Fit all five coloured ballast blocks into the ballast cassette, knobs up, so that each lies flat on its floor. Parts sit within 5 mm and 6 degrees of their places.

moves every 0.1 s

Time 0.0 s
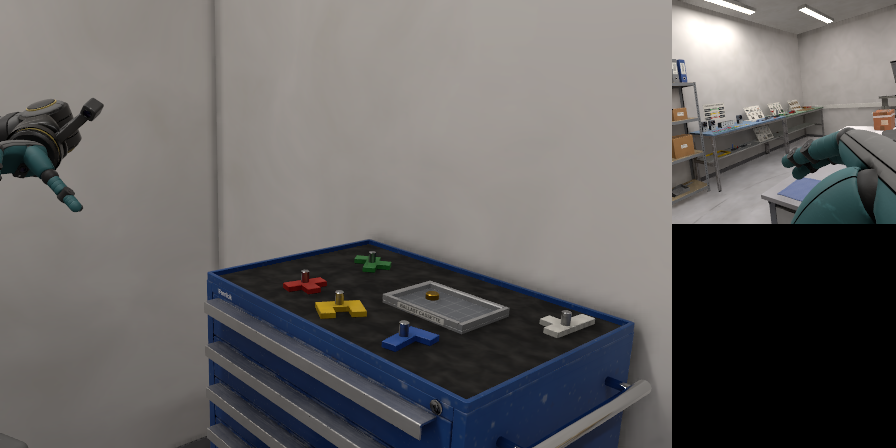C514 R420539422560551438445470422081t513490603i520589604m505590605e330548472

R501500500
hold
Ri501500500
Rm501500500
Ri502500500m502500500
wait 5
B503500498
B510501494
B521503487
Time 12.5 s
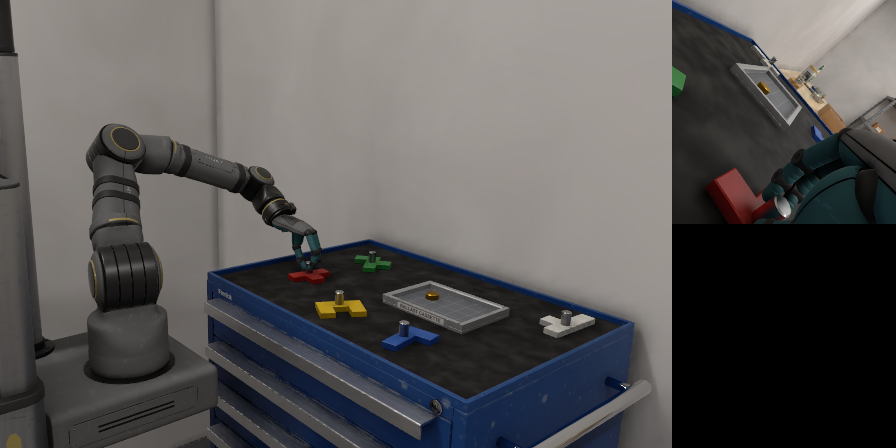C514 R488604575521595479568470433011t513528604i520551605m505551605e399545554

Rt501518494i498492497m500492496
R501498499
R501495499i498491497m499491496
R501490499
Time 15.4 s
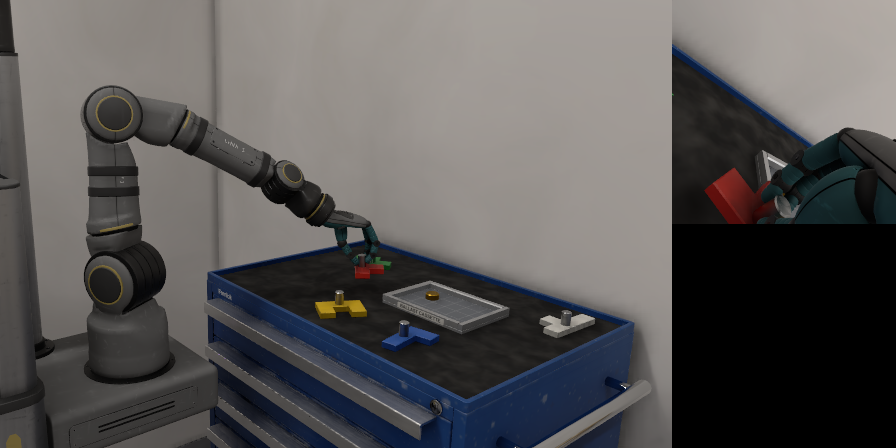C514 R515593553527596506594473520008t512529604i520549605m505550605e411524515

R514500487500487500500
R513500488500488500500
R513500488499488500500
R512501488499488500500
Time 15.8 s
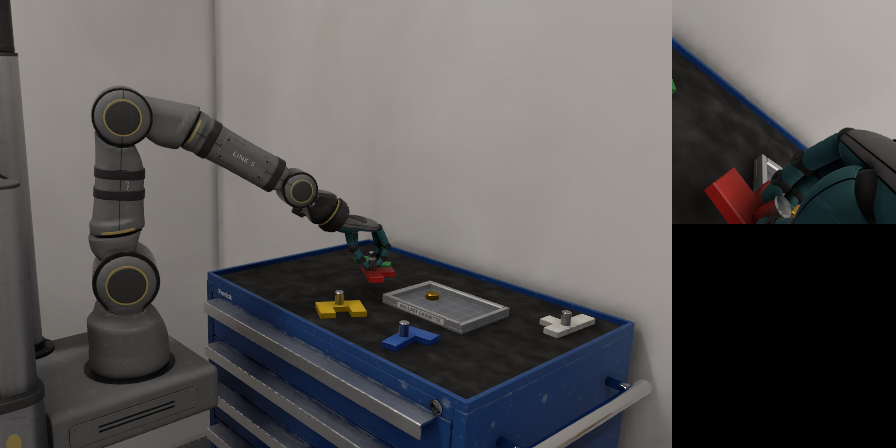C514 R519593549525596510590473533008t512529604i520549605m505550605e418524508

R512501488499488500500
R513500488500487500500t503516494
R517501485500483500500
R521500483500479500500
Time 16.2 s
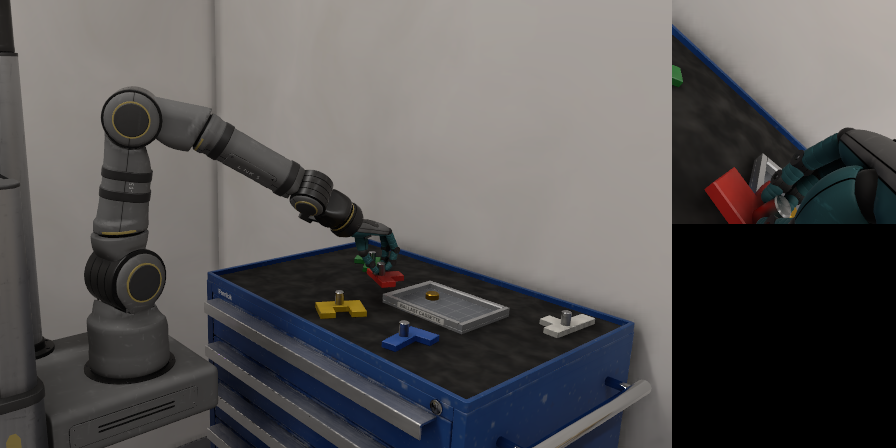C514 R524594545522597513584474547008t512529604i520549605m505550605e423524509

R524500480500476499500e536508524
R525501480500476499500
R524503479501476500500
R522505481500477500500
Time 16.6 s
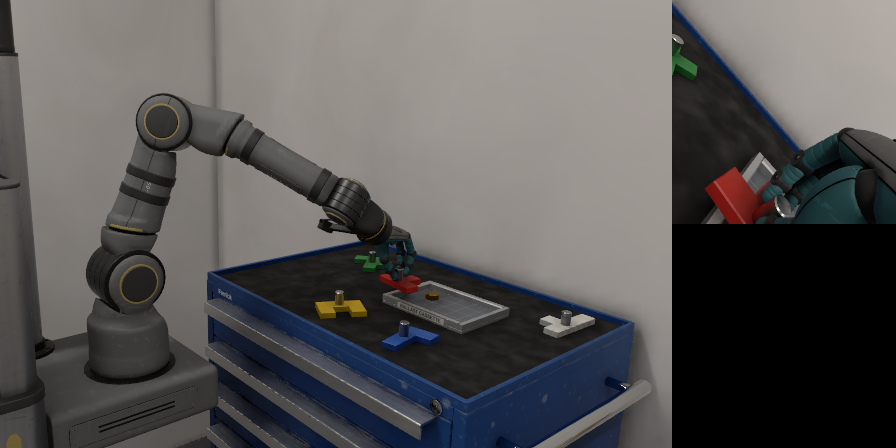C514 R532595538518596519568474569008t512529604i520549605m505550605e436528517

R518507484500481500500
R513508488500486500500
R507505493
R503502497
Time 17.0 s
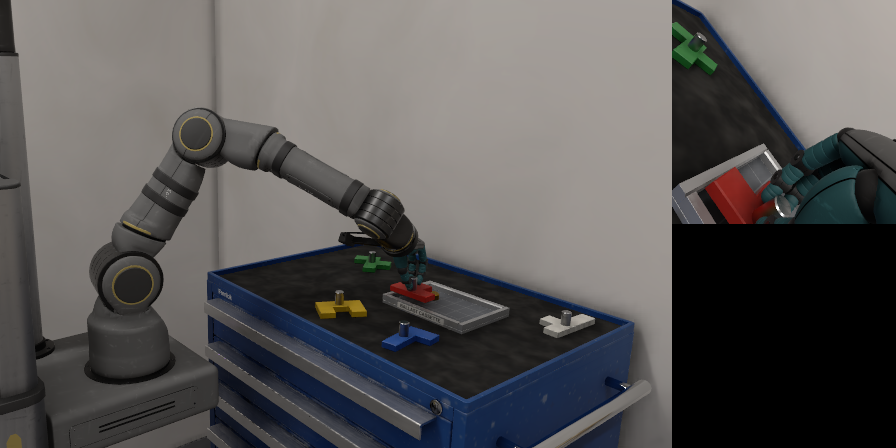C514 R537598534514597522553474581008t512529604i520549605m505550605e448533520

R500499500500499500500
hold
hold
R500499502499504500500
